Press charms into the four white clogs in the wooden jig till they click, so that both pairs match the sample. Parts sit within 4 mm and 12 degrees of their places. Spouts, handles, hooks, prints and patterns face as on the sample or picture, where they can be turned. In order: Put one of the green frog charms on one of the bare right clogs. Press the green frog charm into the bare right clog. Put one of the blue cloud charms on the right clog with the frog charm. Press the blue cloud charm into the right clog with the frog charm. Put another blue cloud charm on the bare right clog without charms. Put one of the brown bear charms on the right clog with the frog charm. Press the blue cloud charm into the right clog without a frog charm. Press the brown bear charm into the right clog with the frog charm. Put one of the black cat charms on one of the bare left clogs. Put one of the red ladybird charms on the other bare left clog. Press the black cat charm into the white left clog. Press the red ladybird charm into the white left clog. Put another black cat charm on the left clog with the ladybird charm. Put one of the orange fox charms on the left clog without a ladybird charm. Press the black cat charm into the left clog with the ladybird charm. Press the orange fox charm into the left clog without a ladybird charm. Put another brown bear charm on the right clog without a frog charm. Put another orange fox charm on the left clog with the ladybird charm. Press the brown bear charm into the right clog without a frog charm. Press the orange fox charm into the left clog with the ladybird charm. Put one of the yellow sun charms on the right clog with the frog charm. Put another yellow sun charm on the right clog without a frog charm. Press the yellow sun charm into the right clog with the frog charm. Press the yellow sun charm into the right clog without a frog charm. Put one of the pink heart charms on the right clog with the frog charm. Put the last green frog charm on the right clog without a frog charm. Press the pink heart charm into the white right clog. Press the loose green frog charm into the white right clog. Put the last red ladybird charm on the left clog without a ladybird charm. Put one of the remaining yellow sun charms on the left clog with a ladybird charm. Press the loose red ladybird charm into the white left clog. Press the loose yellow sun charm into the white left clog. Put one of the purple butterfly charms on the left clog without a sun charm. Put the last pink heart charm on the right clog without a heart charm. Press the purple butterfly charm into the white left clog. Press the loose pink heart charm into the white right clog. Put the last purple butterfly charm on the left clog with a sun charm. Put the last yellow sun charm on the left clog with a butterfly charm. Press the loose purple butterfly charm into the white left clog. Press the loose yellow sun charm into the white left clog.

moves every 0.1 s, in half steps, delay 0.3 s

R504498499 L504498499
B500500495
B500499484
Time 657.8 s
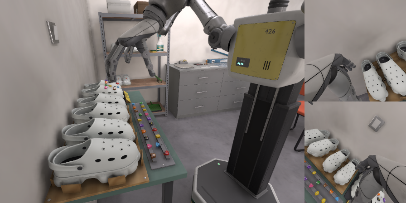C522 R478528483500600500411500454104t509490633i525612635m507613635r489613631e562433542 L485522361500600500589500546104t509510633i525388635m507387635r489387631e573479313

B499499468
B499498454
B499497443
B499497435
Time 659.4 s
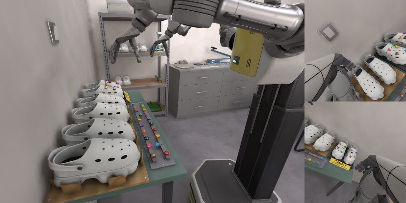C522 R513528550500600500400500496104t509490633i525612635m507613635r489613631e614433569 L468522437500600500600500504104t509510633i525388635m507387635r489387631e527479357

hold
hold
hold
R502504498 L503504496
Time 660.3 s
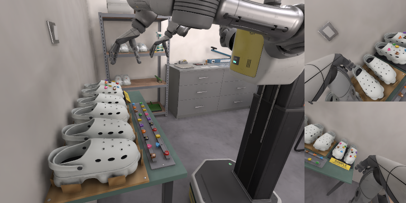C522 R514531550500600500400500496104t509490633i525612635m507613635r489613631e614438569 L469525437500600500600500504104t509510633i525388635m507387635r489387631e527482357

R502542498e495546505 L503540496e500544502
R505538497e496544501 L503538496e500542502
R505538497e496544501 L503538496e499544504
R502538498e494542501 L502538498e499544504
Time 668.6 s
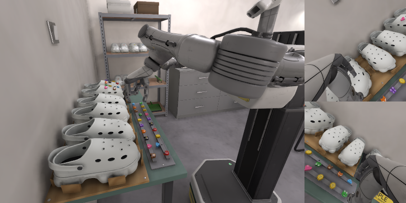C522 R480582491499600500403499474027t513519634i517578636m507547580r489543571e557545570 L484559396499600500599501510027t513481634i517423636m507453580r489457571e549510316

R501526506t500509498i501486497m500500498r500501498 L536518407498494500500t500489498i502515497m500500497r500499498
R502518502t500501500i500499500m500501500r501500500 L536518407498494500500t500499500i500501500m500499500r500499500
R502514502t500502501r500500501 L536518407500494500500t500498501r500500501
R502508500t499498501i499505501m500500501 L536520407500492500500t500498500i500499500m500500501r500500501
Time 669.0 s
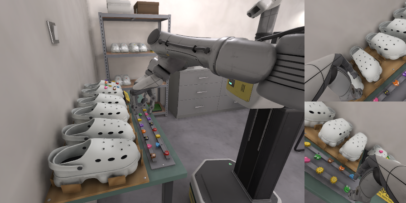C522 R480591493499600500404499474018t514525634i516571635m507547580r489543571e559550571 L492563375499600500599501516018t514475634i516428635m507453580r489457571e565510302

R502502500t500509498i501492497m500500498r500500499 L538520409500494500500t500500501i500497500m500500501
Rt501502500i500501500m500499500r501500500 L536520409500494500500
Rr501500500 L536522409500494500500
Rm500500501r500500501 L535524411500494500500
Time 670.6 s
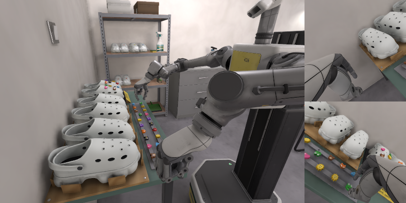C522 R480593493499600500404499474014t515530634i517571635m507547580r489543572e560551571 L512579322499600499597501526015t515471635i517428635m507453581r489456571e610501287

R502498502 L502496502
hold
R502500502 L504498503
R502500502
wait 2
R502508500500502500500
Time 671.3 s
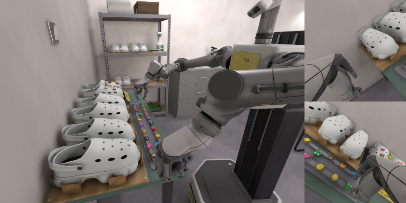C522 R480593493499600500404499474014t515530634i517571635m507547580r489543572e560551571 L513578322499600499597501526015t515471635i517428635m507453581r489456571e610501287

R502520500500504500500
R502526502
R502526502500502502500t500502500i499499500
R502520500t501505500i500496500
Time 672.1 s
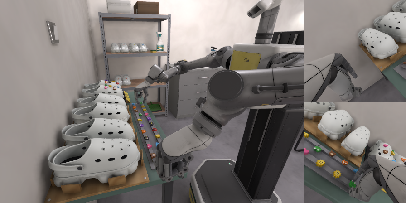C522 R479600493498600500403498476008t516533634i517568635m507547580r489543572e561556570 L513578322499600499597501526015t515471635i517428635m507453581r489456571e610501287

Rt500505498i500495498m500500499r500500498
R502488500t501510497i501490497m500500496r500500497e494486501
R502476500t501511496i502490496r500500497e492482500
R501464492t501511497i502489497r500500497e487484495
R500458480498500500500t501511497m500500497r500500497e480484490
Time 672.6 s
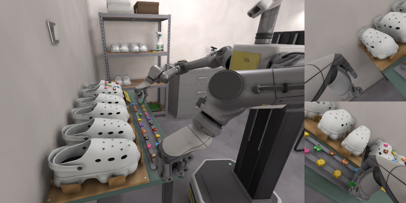C522 R480600493498600500403498476007t516534634i517566635m507547580r489543571e561555570 L513578322499600499597501526015t515471635i517428635m507453581r489456571e610501287

R495456452496500501500t501511497m500500497r500500497
R489458427494500501500t501511497m500500497r500500497
R487462410494498501500t501511497m500500497r500501497
R488464404491498502500
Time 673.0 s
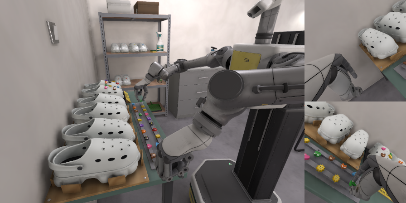C522 R479591488498600498403497476006t516535634i517566635m507548575r489543566e556552568 L513578322499600499597501526015t515471635i517428635m507453581r489456571e610502287

R488466402489500504500t501511497m500500497r500501497
R488468402489500504500
R488470400487498504500t501510497m500500497r500501498e453508428
R488472400487498506500e458508429
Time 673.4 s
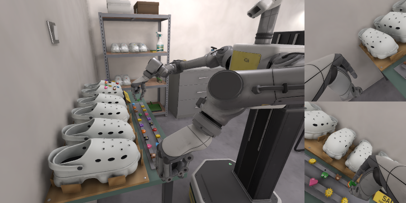C522 R476585469497600493403495476006t516535634i517566636m507548572r489544563e544554554 L512579322499600499597501526015t515471635i517428635m507453581r489456571e610502287

R486476400487498506500e463510428
R486476402485498505500t501510497m500501499r499502499e466510424
R488476402485500505500e470510423
R488478402485500505500 L502496502
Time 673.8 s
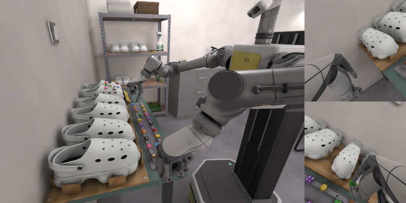C522 R473579447494599484404490475006t516535634i517566636m507548569r489545561e535556538 L512578322499600499597501526015t515471635i517428635m507453581r489456571e610501287

R488478400485498505500
R486480400485498505500
R486480400485500505500
R486482400485500505500e487500416
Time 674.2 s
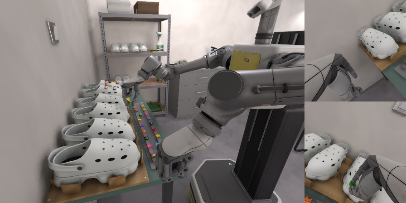C522 R469574424492596474404485476006t516535634i517566636m507549568r488547560e529557521 L512578322499600499597501526015t515471635i517428635m507453581r489456571e610501287

R486484402487498506500e490496415
R486484402487498506500e494498413
R486486400487500506500e499496410
R486488400489500506500e503492409
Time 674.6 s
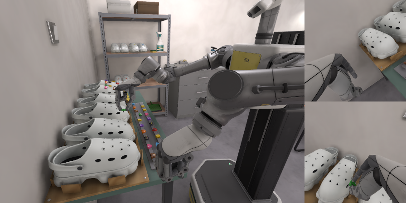C522 R466569398489592463405480477006t516535634i517566636m507549568r488547560e526557502 L512578322499600499597501526015t515471635i517428635m507453581r489456571e610501287

R487494408491500504500e506490414
R489498419491500504500e509492418
R490500433e511490431
R491504449495500503500
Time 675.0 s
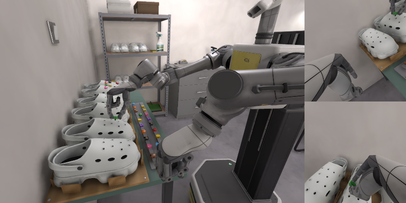C522 R463567377488589457406476477006t516535634i517566636m507549568r488547560e526555482 L512578322499600499597501526015t515471635i517428635m507453581r489456571e610502287

R494508468
R497508485
R498504498498502502500
hold
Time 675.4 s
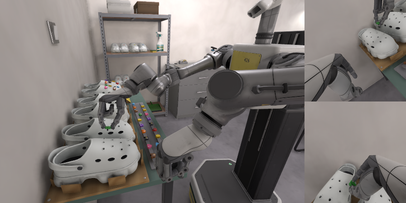C522 R460568363487588454406474478006t516535634i517566636m507549568r488547560e528553471 L512578322499600499597501526015t515471635i517428635m507453581r489456571e610501287

hold
hold
R500504500497500504500
R499510496497500506500
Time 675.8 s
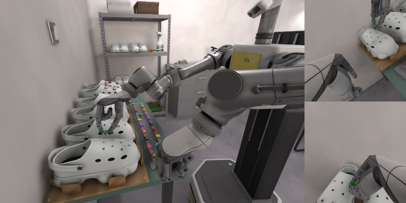C522 R460569361486587453406473479006t516535634i517566636m507549568r488547560e528554470 L512578322499600499597501526015t515471635i517428635m507453581r489456571e610501287

R499512494499500506500
R499512496
R500510498
R502506498
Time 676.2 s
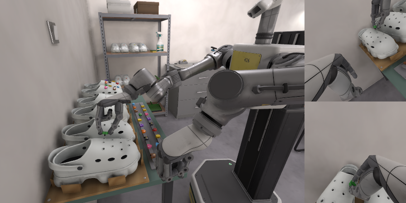C522 R459571360484586452407471479006t516535634i517566636m507549568r488547560e529556469 L512578322499600499597501526015t515471635i517428635m507453581r489456571e610501287

hold
R502498502
hold
hold
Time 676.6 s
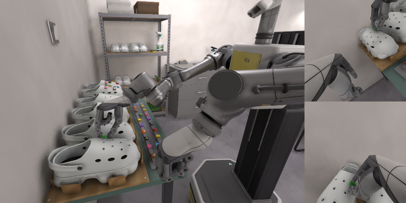C522 R459573359483586452407470479006t516535634i517566636m507549568r488547560e530556468 L512578322499600499597501526015t515471635i517428635m507453581r489456571e610501287

hold
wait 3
R504496503t501505499i501494498
R504496503498502502500t500501500i500499500
Rt500499500i500501500
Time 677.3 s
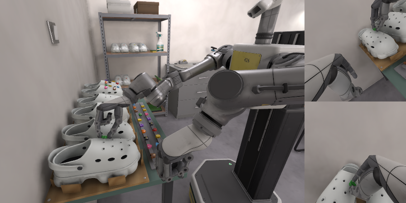C522 R459573359483586452407470479006t516535634i517566636m507549568r488547560e530556468 L512578322499600499597501526015t515471635i517428635m507453581r489456571e610501287

R502498502500500500500
Rt500499500i500501500
Rt500499500i500501500
R503494505t500497500i500503500
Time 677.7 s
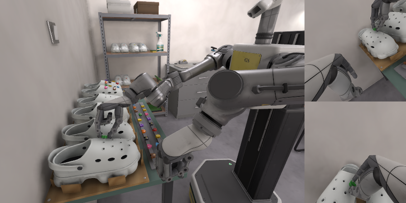C522 R459573360482586452407469480009t516534634i517567636m507549568r488547560e530557468 L512578322499600499597501526015t515471635i517428635m507453581r489456571e610501287

R503490507
R504482511499502504500m500500502r500498504
R503474515497504507500i499501500m500498507r501497507
R488476510496504509500m500498508r501497507
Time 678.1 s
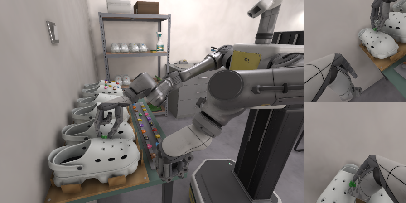C522 R459573360482586452407469480012t515531634i517570636m507549568r488547560e530557469 L512578322499600499597501526015t515471635i517428635m507453581r489456571e610501287

R473480505496504509500m500500505r500499506
R482486501m499501504r500499504
R496494501m500499503r500500503
Rm500499504r500500502
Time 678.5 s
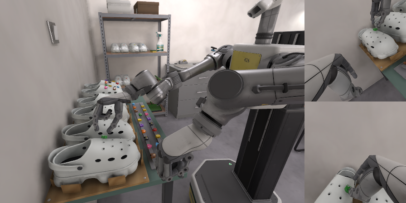C522 R456568362475583450409463484012t515531634i516571636m507547575r489544568e530557469 L512578322499600499597501526015t515471635i517428635m507453581r489456571e610501287

Rm500500502
R502500502m500501502
R500508498
R501514494e504500489
R503518493e504502489
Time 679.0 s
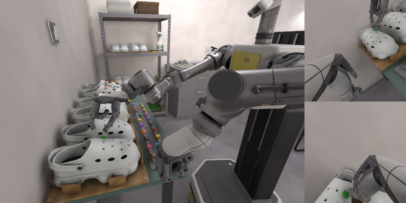C522 R455567362475583450409463484012t515531634i516571636m507546579r489544571e530556469 L512578322499600499597501526015t515471635i517428635m507453581r489456571e610501287

R503516494
R503516496t500498501
Rt499496502
Rt499494502
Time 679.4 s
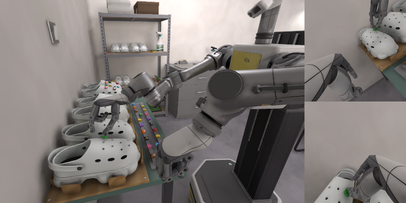C522 R455570360475583450409462484010t516533633i516571636m507547580r489544571e530557468 L513578322499600499597502526015t515471635i517428635m507453581r489456571e610502287

hold
R498510498t499493502
R500502502t499492502
R502492509
R506480522t499492502
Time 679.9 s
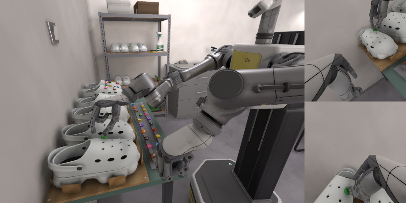C522 R455570360475583450409463484009t516534633i516571636m507547580r489544571e530557468 L513578322499600499597502526015t515471635i517428635m507453581r489456571e610502287

R509472536502500502500
R511476561504500501500t500502499
R511486581505500497500t501504499e485502570
R510494596507500495500t501504499e486500583
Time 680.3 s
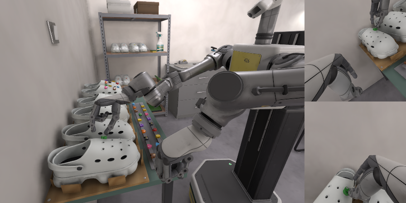C522 R455568363475583450409463484016t515527635i516571636m507547580r489544571e529557472 L512579322499600499597501526015t515471635i517428635m507453581r489456571e610502287

R509498603509500496500e490500588
R510500606511500494500
R510502606514500492500
R510502606514500492500
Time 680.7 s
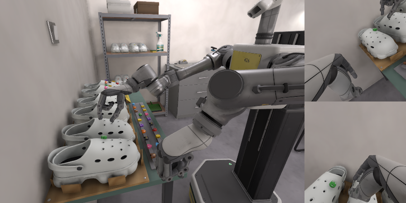C522 R457566381476585454408465483013t515530635i516571636m507547580r489544571e526558491 L512578322499600499597501526015t515471635i517428635m507453581r489456571e610501287

R510506608514500490500e502482586
R510508608516500491500
R510508608516498491500
R509510605516498491500
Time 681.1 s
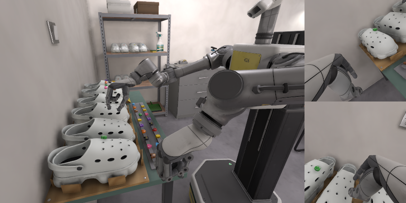C522 R459567404479590462407470480013t515530635i516571636m507547580r489544571e526557510 L512578322499600499597501526015t515471635i517428635m507453581r489456571e610501287

R509512605516500491500
R510514606516500491500e519476573
R510514606516500491500e523476574
R509516605516500491500e525478570
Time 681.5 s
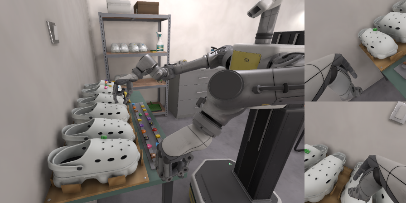C522 R461570428485595473405478477013t515530635i516571636m507547580r489544571e530554527 L512578322499600499597501526015t515471635i517428635m507453581r489456571e610501287

R509518603516500493500
R509522603514500492500
R509526602514500492500
R510530600513500494500
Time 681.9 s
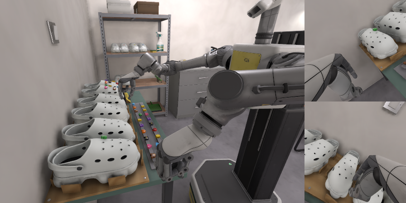C522 R463574451491598484404487475013t515530635i516571636m507547580r489544571e536550544 L512578322499600499597501526015t515471635i517428635m507453581r489456571e610501287

R510534598511500494500
R508538589509500494500e536492546
R506542576507500495500e532496537
R506544556505502497500
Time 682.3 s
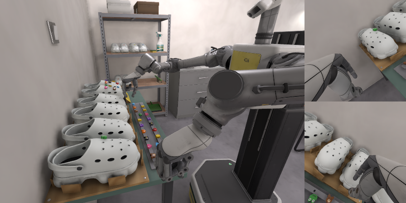C522 R465580473495600494404493474013t515530635i516571636m507547580r489544571e544548557 L512578322499600499597501526015t515471635i517428635m507453581r489456571e610501287

R505540536504502499500
R503530519
R501520506
R502510502
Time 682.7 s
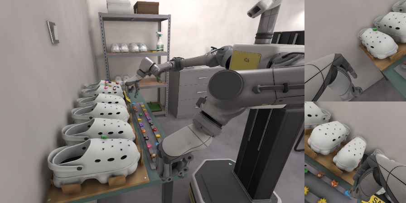C522 R466590488498600498403498474013t515530635i516571636m507547580r489544571e551549563 L513578322499600499597501526015t515471635i517428635m507453581r489456571e610501287

hold
hold
hold
R502508500
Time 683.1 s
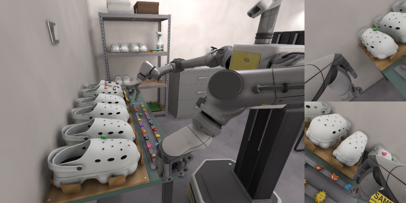C522 R466594490498600499403498474013t515530635i516571636m507547580r489544571e551551563 L512578322499600499597501526015t515471635i517428635m507453581r489456571e610501287

R502518500
R502526500500502500500
R502526500t500502500i500497500
R502518500t501505500i501494500
R502510502t501505500i501494500
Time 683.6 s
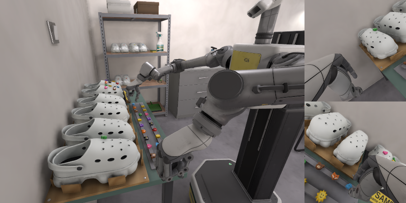C522 R466596490498600499403498475013t515530635i516571636m507547580r489544571e552553563 L512578322499600499597501526015t515471635i517428635m507453581r489456571e610501287

Rt501505500i501493500
Rt501505500i500494500
Rt500503499i500496499
R502498500t501507498i501493497m500500498r500500499
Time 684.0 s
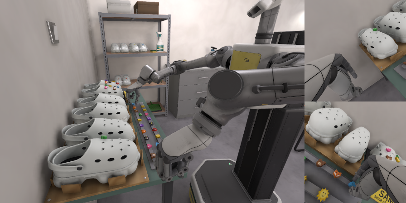C522 R466600490498600499403498475006t516535635i517566636m507547580r489544571e552555563 L512578322499600499597501526015t515471635i517428635m507453581r489456571e610501287

R502490500t501512496i502489495m500500496r500500497
R502478500t501512496i502489496
R503466493t501513496i502488496m500500497r500500497
R506458481t501512496m500500497r500500497
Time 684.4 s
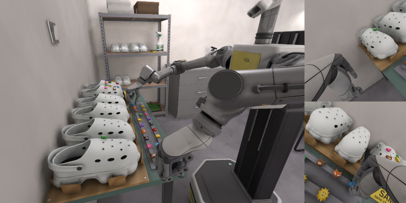C522 R466600490498600499403498475004t516535635i517564636m507547579r489544571e552554563 L512578322499600499597501526015t515471635i517428635m507453581r489456571e610501287

R508460457500500502500t501512496m500500497r500500497
R511462433497500504500t501512496m500500497r500501497e468496467
R514466415495500505500t501512497m500500497r500501497e463500458
R516470407495500507500t501512497m500500497r500501497
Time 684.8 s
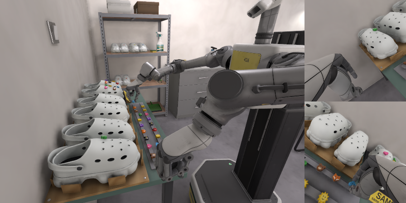C522 R467593487498600499403498475004t516536634i517564635m507547575r489544567e549552561 L513578322499600499597501526015t515471635i517428635m507453581r489456571e610501287

R516474403495500507500t501512497m500500497r500501497
R514476403495500507500t501512496m500500497
R517476401492498509500t501512496m500501497r500501498
R517478401492498509500t501512496
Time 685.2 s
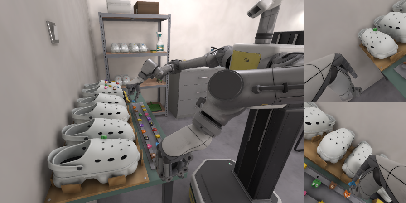C522 R469586467494600496403493476004t516536634i517564635m507548571r489545563e541553550 L512578322499600499597501526015t515471635i517428635m507453581r489456571e610501287

R516480403492500509500t501512496r500501499
R516480403492500511500t501512497e471512427
R516482403492500511500t501512497e475510428
R516484403492500511500t501512497e478512423
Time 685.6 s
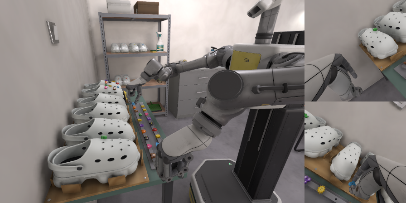C522 R472581445488599491404486476004t516536634i517564635m507548568r489546560e534557535 L512578322499600499597501526015t515471635i517428635m507453581r489456571e610501287

R516484403492498511500t501512496e481510419
R517484401492498511500t501512496e485510418
R516484403490500510500t501512496e487508416
R516486403492500511500t501512496e492506415
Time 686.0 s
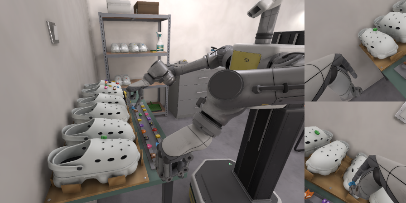C522 R475578423480597485405477477004t516536634i517564635m507549568r489547560e529559518 L512578322499600499597501526015t515471635i517428635m507453581r489456571e610501287

R515486401492500511500t501512497e494504411
R515488401492500509500t501512497e498500412
R514490403492498509500t501512497e502498413
R514490405492498509500t501512496e506494414
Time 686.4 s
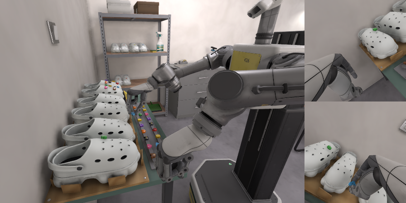C522 R478575400473594480408469478004t516536634i517564635m507549568r489547560e527560499 L512578322499600499597501526015t515471635i517428635m507453581r489456571e610501287

R513492411495500507500t501512496e508492416
R511494421495500505500t501512496e510492425
R508498436t501512496e512494439
R505500452497500504500t501512496e511494453
